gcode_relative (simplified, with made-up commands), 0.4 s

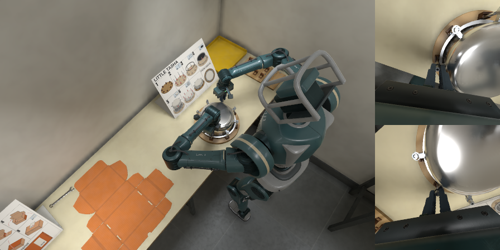R 464 -59 105, 0 -1 -100, 11 99 -1, 10. L 342 145 105, 0 0 -100, 33 -94 0, 10. Base. Camera -118 605 1381, 40 -27 -88, -65 -76 -6

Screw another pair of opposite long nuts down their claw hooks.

T1 G91 G1 X0.0 Y-0.1 Z-0.2 A0.3 B-0.4 C-49.8 S0.4
T2 G91 G1 X0.0 Y0.0 Z0.0 A0.2 B0.1 C-49.1 S0.4
